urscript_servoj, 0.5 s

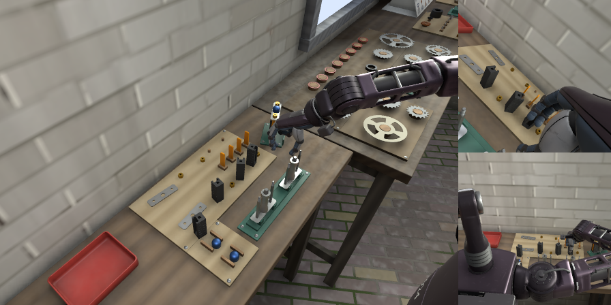R joints 111 76 -120 122 65 -47 49, 464 -253 995, 0 10 -99, 99 15 2, 32, tips 13 17 104, 20 62 105, 5 62 105, -8 34 55, -18 32 50. Torso joints 686. Base. Camera 223 276 1536, 44 -56 -70, -79 -62 1
servoj([1.9309, 1.3238, -2.0899, 2.1227, 1.1390, -0.8166, 0.8551])
rq_move(152)
set_thumb([0.013, 0.017, 0.104])
set_index([0.020, 0.062, 0.105])
set_middle([0.005, 0.062, 0.105])
set_ring([-0.008, 0.034, 0.055])
set_little([-0.018, 0.032, 0.050])
set_torso([0.686])
set_base([0.000, 0.000, 0.0000])

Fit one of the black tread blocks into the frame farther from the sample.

servoj([1.8025, 0.9466, -2.1083, 1.6847, 1.5745, -0.5647, 0.1568])
set_thumb([0.013, 0.016, 0.104])
set_little([-0.017, 0.032, 0.049])
set_torso([0.685])
